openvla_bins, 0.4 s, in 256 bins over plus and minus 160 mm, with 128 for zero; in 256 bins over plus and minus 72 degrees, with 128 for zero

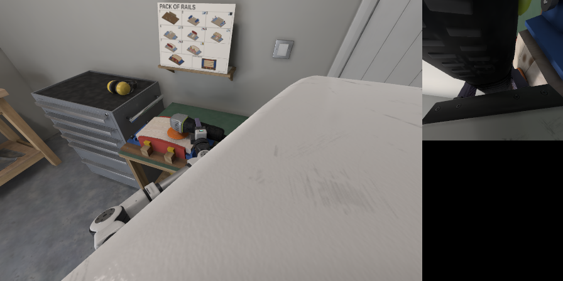R -71 -72 823, -21 -68 70, -10 73 67, 61. Base. Head -52 42. Camera 666, 0 -74 -67

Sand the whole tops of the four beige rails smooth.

143 134 127 129 127 130 118 128 128 128 128 128
